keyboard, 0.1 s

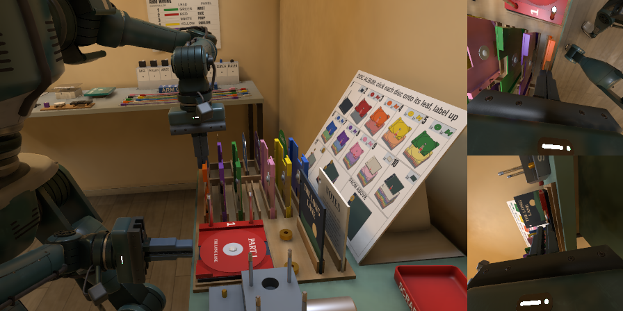R -102 386 501, 100 6 7, -6 100 1, 4. L -79 296 676, 3 100 0, -100 3 -7, 0. Base. Camera 421, -2 39 92, 100 5 0

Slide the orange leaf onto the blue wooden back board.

R> z3 L> d2 s1
